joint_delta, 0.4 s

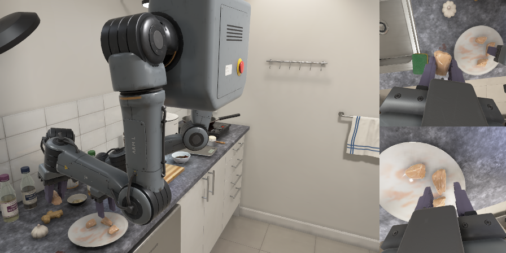R joints 8 -4 -35 70 16 -79 30, 410 -45 61, 2 -8 -100, -18 -98 8, 44. L joints -7 0 -3 114 -40 -88 25, 424 168 231, 30 -4 -95, -30 -95 -5, 28. Torso joints 772. Base. Camera -317 749 708, 41 -87 -28, -90 -43 1

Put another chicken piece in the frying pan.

R518471525401484567505500 L465442583609532464524499 B500500500
